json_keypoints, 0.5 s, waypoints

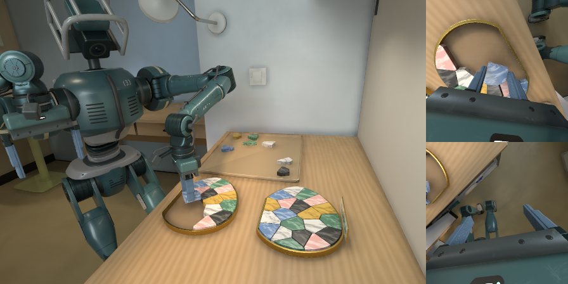R 341 -257 229, 0 0 -100, 0 -100 0, 110. L 442 33 49, 0 1 -100, -92 39 0, 46. Base. Camera 980 -355 444, -68 64 -35, 70 71 -7
{"right": {"points": [340.6, -256.8, 348.6, 340.5, -191.8, 228.6, 340.5, -321.8, 228.6]}, "left": {"points": [442.4, 32.3, 169.3, 412.2, 46.1, 49.4, 472.7, 20.4, 49.2]}, "base": [0.0, 0.0, 0.000]}

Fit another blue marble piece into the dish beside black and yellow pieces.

{"right": {"points": [340.4, -256.2, 348.7, 340.3, -191.3, 228.7, 340.3, -321.3, 228.8]}, "left": {"points": [444.0, 33.0, 157.0, 415.5, 46.2, 37.1, 472.5, 21.9, 36.9]}, "base": [-0.2, 0.2, 0.000]}
